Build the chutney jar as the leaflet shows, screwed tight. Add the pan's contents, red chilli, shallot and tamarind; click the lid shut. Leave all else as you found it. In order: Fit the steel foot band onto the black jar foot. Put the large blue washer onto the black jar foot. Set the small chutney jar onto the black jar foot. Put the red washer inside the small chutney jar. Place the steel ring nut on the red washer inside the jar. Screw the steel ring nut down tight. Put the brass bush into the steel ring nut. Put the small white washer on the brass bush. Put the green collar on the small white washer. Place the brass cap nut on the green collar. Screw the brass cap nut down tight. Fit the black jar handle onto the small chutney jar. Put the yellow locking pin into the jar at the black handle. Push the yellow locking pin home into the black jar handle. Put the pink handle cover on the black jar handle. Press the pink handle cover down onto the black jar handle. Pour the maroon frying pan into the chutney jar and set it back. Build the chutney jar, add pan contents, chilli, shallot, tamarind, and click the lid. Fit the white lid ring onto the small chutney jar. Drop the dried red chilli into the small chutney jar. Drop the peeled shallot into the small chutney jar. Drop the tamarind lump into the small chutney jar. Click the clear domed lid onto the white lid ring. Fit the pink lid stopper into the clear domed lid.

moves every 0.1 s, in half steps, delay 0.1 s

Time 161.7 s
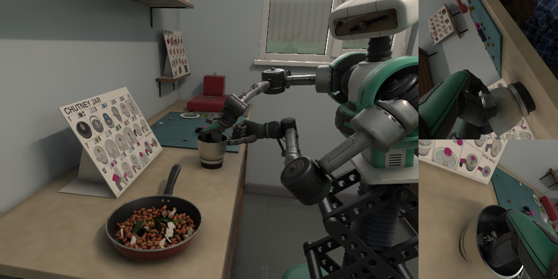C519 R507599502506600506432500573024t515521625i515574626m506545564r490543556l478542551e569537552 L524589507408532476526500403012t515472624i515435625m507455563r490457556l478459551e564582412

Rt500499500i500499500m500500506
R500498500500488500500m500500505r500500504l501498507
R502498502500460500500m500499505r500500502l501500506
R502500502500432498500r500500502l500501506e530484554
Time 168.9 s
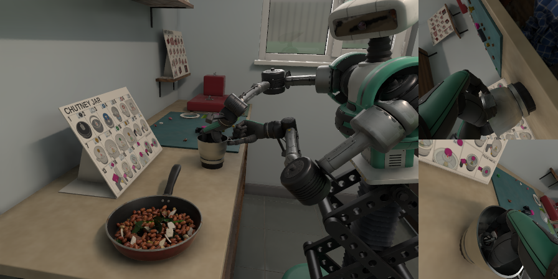C519 R507599502506600505432500573020t516523624i516572625m506545563r490543556l478542551e569538552 L525589507408532476526500403012t515472624i515435625m507455563r490457556l478459551e564582412

Rt500494500i500504500m500499503r500499502l500499501
Rt499495500i499505500m500500506r500497503l500500503
Rt499497500m500500506r500498506l500499503
Ri500501500m500500506r500499504l501498506
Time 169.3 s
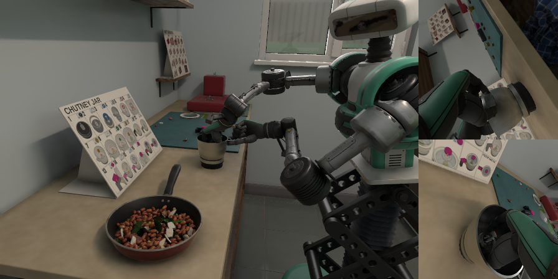C519 R507599502506600506432500573027t516518624i515577625m506544567r490541558l478541553e569538551 L524589507408532476526500403012t515472624i515435625m507455563r490457556l478459551e564582412

Ri500499500m500499505l501498505
Ri500498500m500499504r500500502l501500504
R500500500500490500500m500500503r500500502l501500504
R502502502500462500500m500500503r500500502l500500504
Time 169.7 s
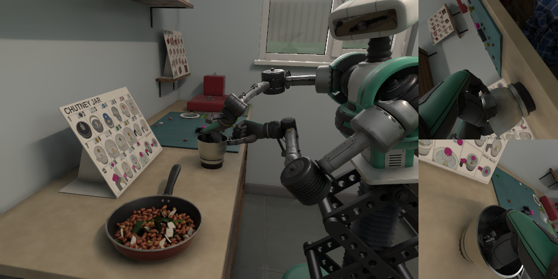C519 R507599502506600506431500573026t515518624i515576625m506543572r490540563l479539558e569538551 L524589507408532476526500403012t515472624i515435625m507455563r490457556l478459551e564582412

R502504502500434498500m500501503r500500502
R502504502500412498500m500501504r500500502e542482567
R502504500498398500500l500500502
R504504500498392498500l500500501
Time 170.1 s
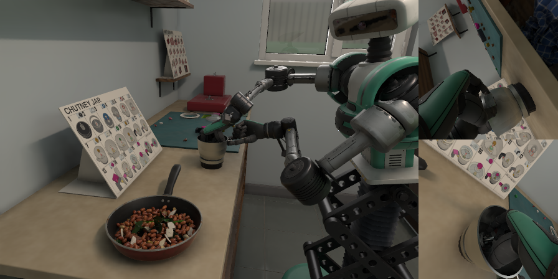C519 R507599502503600509405500530026t515519624i515576625m506543574r490540565l479539561e574535560 L525589507408532476526500403012t514472624i515435625m507455563r490457556l478459551e564582412

R504504500498392498500e553488558
R504502500498400500500
R504502500496406500500m499500501e528478528
R504502502496412500500
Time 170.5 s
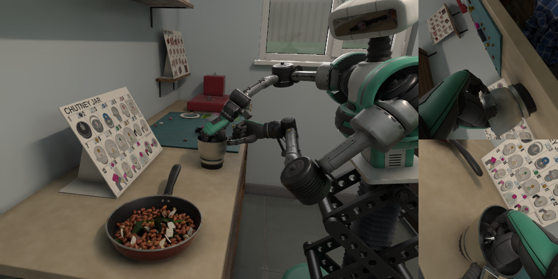C519 R507599502498600509410502457025t515519624i515576625m506544576r490540566l479539562e584533572 L524589507409532475526500403012t515472624i515435625m507455563r490457556l478459551e564582412

R502500502496418500500t499498500l500500499
R502500502496420500500m500500499 Lt507465484
R502500502498418500500l500500499e493542491
R502500502498416500500l500500499e484556477
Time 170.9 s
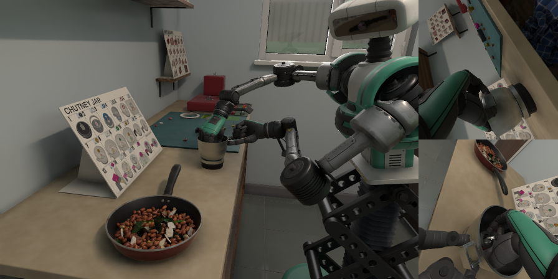C519 R507599502494600506449502414025t515519624i515576625m506544576r490540566l479539561e585532573 L525589507409532475526500403012t515472624i515435625m507455563r490457556l478459551e564582412

R502500502498408500500t500497500
R502500502498398500500
R502502502498394498500
R500502502498392498500m501500500e436504409
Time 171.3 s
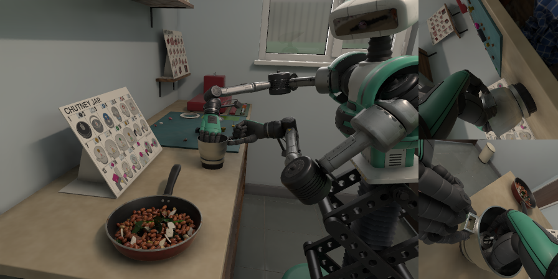C519 R507599502492600500515502401027t515518624i515576625m506544574r490540566l479539560e579541565 L525589507409532475526500403012t515471624i515435625m507455563r490457556l478459551e564582412

R500502502498400498500
R500502502500412498500e450484406
R500502502500438498500
R500500502502470500500t500501500
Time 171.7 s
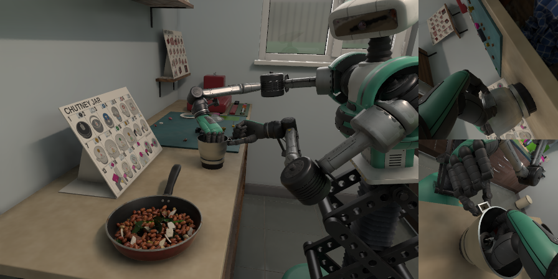C519 R507599502495600494574500433028t515517624i515575625m507544573r490540566l479539560e567540546 L525589507408532475526500403012t515471624i515435625m507455563r490457556l478459551e564582412

hold
Rm499499501
Rt500501500
hold
R498502502m500500501
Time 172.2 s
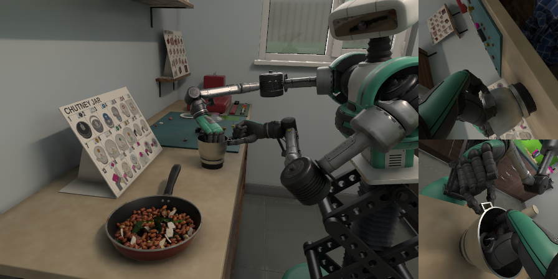C519 R507599502495600494579500439026t515518624i515575625m506543574r490540566l479539560e565539542 L525589507408532475526500403012t515471624i515435625m507455563r490457556l478459551e564582412

R498502500
R498502500
hold
hold
Rt500503500i500497500
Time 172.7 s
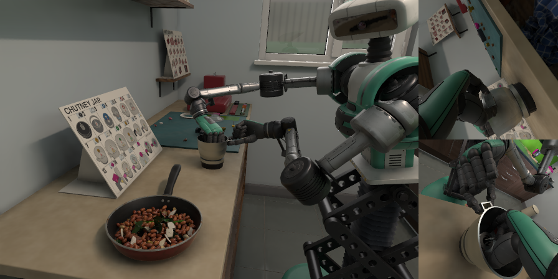C519 R507599502495600494579500439026t515518624i515576625m506543574r490540566l479539560e565539541 L524589507408532475526500403012t515471624i515435625m507455563r490457556l478459551e564582412

Rt500505500i500495500
Rt500505500i500495500
Rt500504500i500495500
Rt500504500i500499500
Rt500501500i500498500
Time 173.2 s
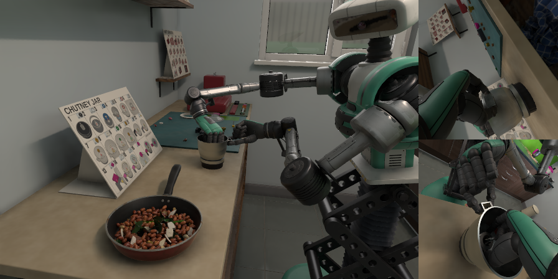C519 R507599502495600494579500439019t515523625i515572626m506543574r490540566l479539560e565539541 L524589507408532475526500403012t515471624i515435625m507455563r490457556l478459551e564582412

Rt501512497i502487497m500500499r500500499l500501498
Rt502523493i503475492m500500497r500500497l501500497
Rt503530489i505469488l501500497
R500500502i504470489m500500497r500500497l501500497
Rt503530490i503470489m500500497r500500497
Rt506529490m500500497l500500498
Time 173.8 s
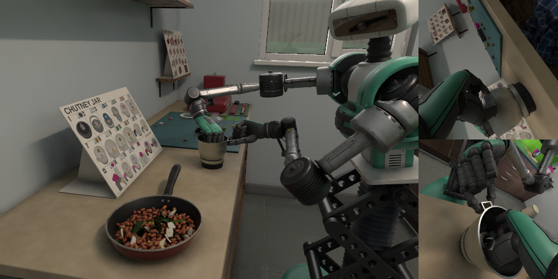C519 R507599502495600494579500439016t513525624i516569625m506543571r490540562l479539556e565540541 L524589507408532475526500403012t515471624i515435625m507455563r490457556l478459551e564582412

R500498500500504500500t505523493i504477493m500500497r500500497l500500498
R502500500500524500500t505524493i500476492m500500497l500500498
R502500502500548500500t506528491i500473490m500500497r499500497l500501498
R502500502500570500500t506531489i502470489m500500497l500501498e536504577
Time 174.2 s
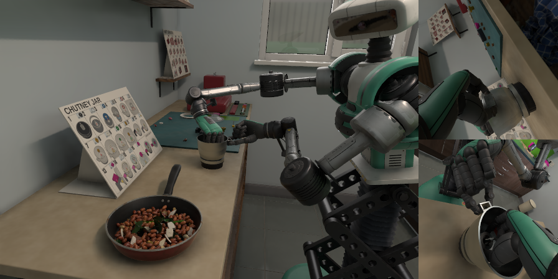C519 R507599502495600495571500430017t514524624i517569625m506543567r491540559l479539554e566540544 L524589507408532476526500403012t515471624i515435625m507455563r490457556l478459551e564582412

R502500500500578500500m500500497r500501498
R504500500498562500500t506530489m500501498l500501499
R502500500498542500500l500501499
R500500498498532500500m500501499r499501499
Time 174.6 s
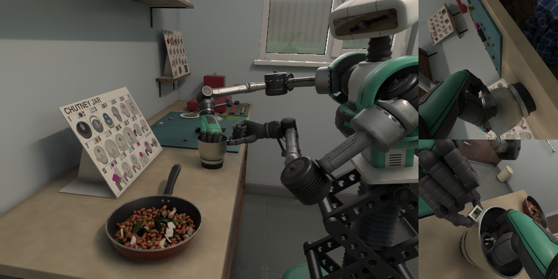C519 R507599503493600498532500405016t515525624i515569625m506544563r490541557l478541552e574541558 L525589507408532476526500403012t515472624i515435625m507455563r490457556l478459551e564582412

R502500498500530500500
R502500500500530500500e518492527
R502500500500534500500i505470489r500502499
R502502498500554500500
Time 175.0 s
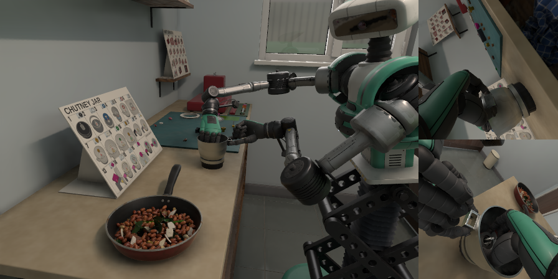C519 R507599502493600500510501401017t516525624i515569625m506545563r490542556l478541551e577540564 L525589507408532476526500403012t515472624i515435625m507455563r490457556l478459551e564582412

R502502498500574500500
R502502500500582500500e535472539
R502502500500584500500
R500502498500582502500
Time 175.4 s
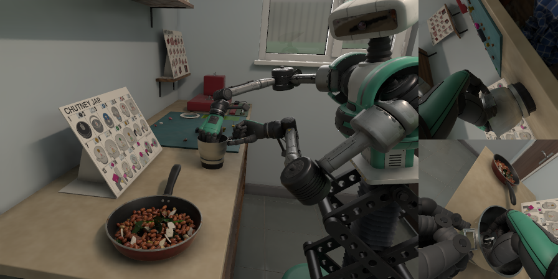C519 R507599502494600504459501409017t516525624i515570625m506545563r490543556l478541551e584537571 L525589507408532476526500403012t515472624i515435625m507455563r490457556l478459551e564582412

R502504498500578502500e511486511
R502504500500578500500
R500504500500584500500
R500504500502588502500t503529490
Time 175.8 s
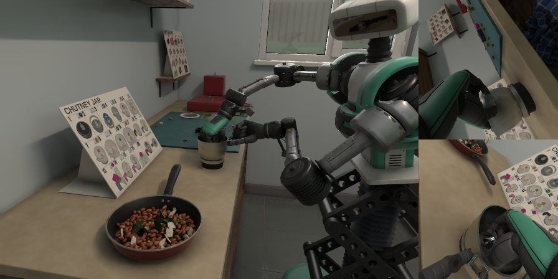C519 R507599502497600506416501446016t516526624i515570625m506545563r490543556l478541551e586533574 L525589507408532476526500403012t515472624i515435625m507455563r490457556l478459551e564582412

R500504500502588502500
R498504500502588500500
R498504502502588500500
R498504502502588500500
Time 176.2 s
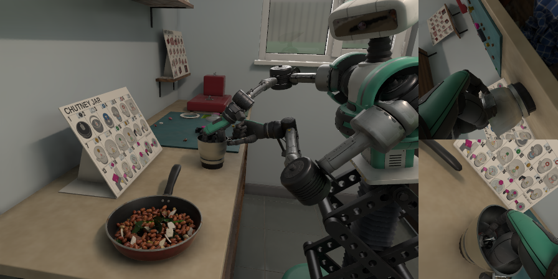C519 R507599502501600507400501506017t516525624i515570625m506545563r490543556l478541551e581535569 L525589507408532476526500403012t515472624i515435625m507455563r490457556l478459551e564582412

R498504502502588500500
R500504502502582500500e457502435
R500502502504572500500
R500500500500482500500e509506513 L500500500500500500500
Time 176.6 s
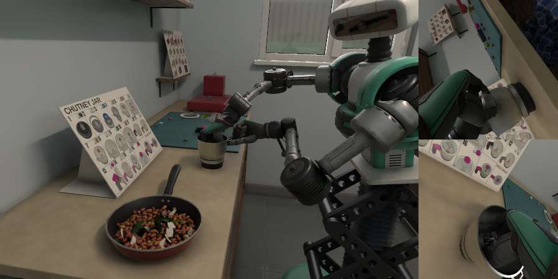C519 R507599502504600505421500561017t511525624i516570625m506545563r490543556l478541551e572538557 L524589507408532476526500403012t515472624i515435625m507455563r490457556l478459551e564582412

Rt510530490
hold
hold
hold
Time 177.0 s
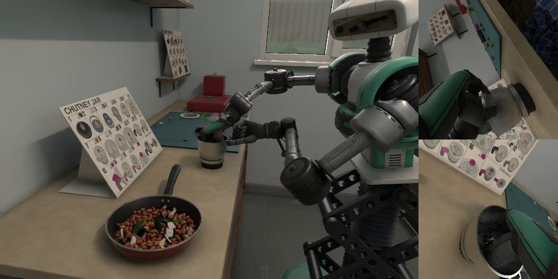C519 R507599502504600505413501549017t515525624i515569625m506545563r490543556l478541551e573538559 L524590507408532476525499403012t515472624i515435625m507455563r490457556l478459551e564582412

Rt503520494i502480494
Rt501505499i501495499
Rt500499500i500501500
Rt501499500i501501500
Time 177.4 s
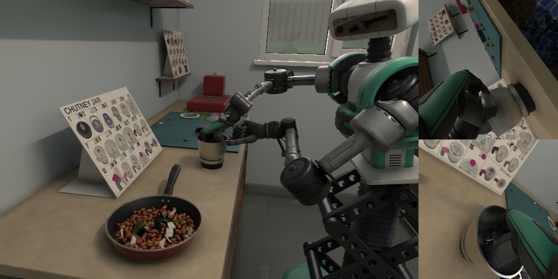C519 R507599502504600505413501549018t515524624i515570625m506545563r490543556l478541551e574538559 L524590507408532476525499403012t515472624i515435625m507455563r490457556l478459551e564582412

Rt500498500i500502500
Rt500498500i500502500
Rt500494500i500505500m500499503r500499502l500499502
Rt500496500m500499506r500496503l500499504
Ri500504500r500499505l500499503
Rm500500506r500499503l501499505
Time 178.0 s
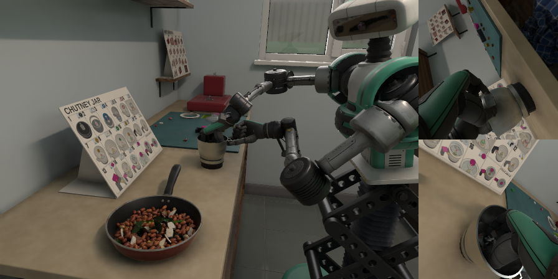C519 R507599502504600505413501549026t515518624i515576625m506544566r490542558l478540553e573538559 L524590507408532476525499403012t515472624i515435625m507455563r490457556l478459551e564582412

Rm500500506r500501505l501499504
Ri500499500l501499504
R502500500500490500500i500498500r500501503
R502502500502462500500m500500503r500500502l500500503
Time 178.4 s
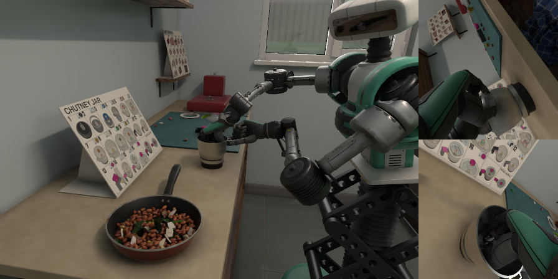C519 R507599502504600506413501549027t515518624i515577625m506543572r490541563l479539558e573538559 L524590507408532476525499403012t515472624i515435625m507455563r490457556l478459551e564582412

R502502500502432500500m500500503
R504502498502408498500m500501504e545486557
R504504500500396498500r500499501 Lt506465485i507535483
R504504500498396500500e546486548
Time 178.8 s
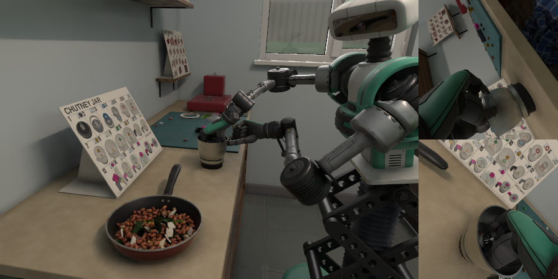C519 R507599502501600509400501508026t515518624i515576625m506543573r490541565l479539560e579537567 L524590507408532476525499403012t515472624i515435625m507455563r490457556l478459551e564582412

R504504500496400500500e533478533
R504502500498408500500
R502502500498416500500
R502502500496420500500m500500501
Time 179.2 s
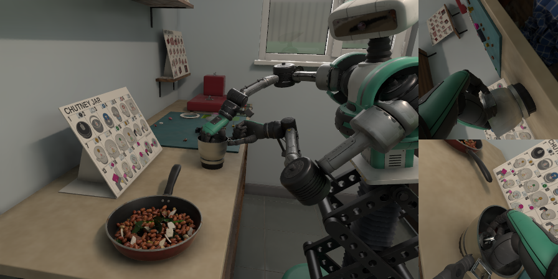C519 R507599502496600508420502440026t515519624i515576625m506544575r490540566l479539561e586533573 L525590507409532475526499403012t515472624i515435625m507455563r490457556l478459551e564582412

R502500500496418500500t500499501l500501499
R502500500498416500500l500500499e484548479
R502500500498412500500m500499500l500500499
R502502502498402498500
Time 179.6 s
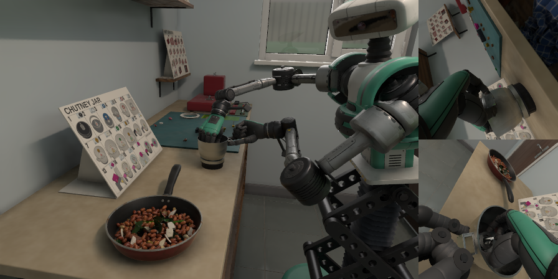C519 R507599502493600504467501406027t515518625i515576625m506544576r490540566l479539560e584538571 L525590507409532475526499403012t515472624i515435625m507455563r490457556l478459551e564582412

R500500502498392500500t500500499m500499499
R500500500498390500500
R500500500500396500500e438490401
R500500502502408500500
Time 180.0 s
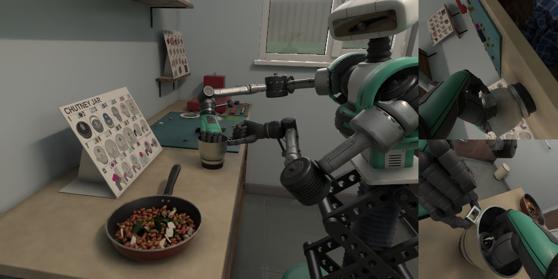C519 R507599502493600496540500408026t515518624i515576625m506543575r490540566l479539560e573543557 L525590507408532476526499403012t515472624i515435625m507455563r490457556l478459551e564582412

R500498502502432500500
R500500502500466500500
hold
Rm500501500
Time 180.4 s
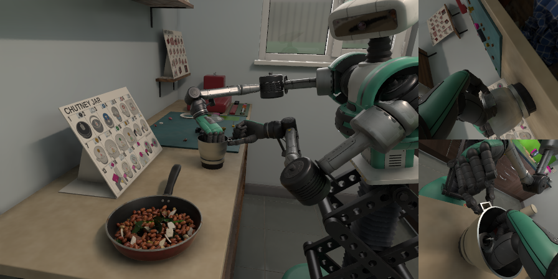C519 R507599502496600493579499438026t515518624i515576625m506543574r490540566l479539560e565541542 L525589507408532476526499403012t515472624i515435625m507455563r490457556l478459551e564582412

R500500500
hold
Rt500505500i500495500
hold
